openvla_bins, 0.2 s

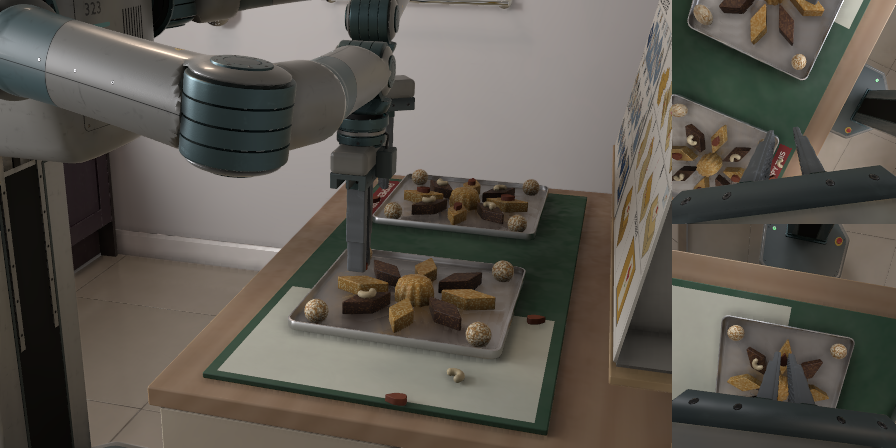R 31 48 1215, -1 94 34, 28 -32 91, 13. L 55 -69 1440, 0 94 34, -97 8 -24, 34. Base. Camera 518, 0 -94 -34

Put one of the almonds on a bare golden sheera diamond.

129 129 128 128 128 128 20 128 128 128 128 128 128 68 128 128 128
